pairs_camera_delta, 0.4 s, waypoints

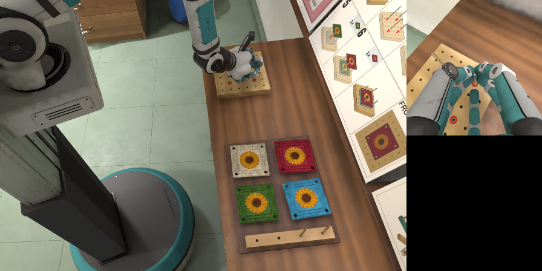R 178 -241 1142, 65 -7 76, -4 99 13, 25, tips 0 -12 146, 13 -4 147, 7 8 148, -23 31 147, -9 -2 148. Camera 1755, -6 -52 -85

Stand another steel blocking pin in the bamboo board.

position x=+0 y=+2 z=+4 grip=-3 thumb thumb_x=+0 thumb_y=+0 thumb_z=+0 index index_x=-1 index_y=+1 index_z=-1 middle middle_x=-2 middle_y=-3 middle_z=-2 ring ring_x=+0 ring_y=+0 ring_z=+0 little little_x=+6 little_y=+2 little_z=-4
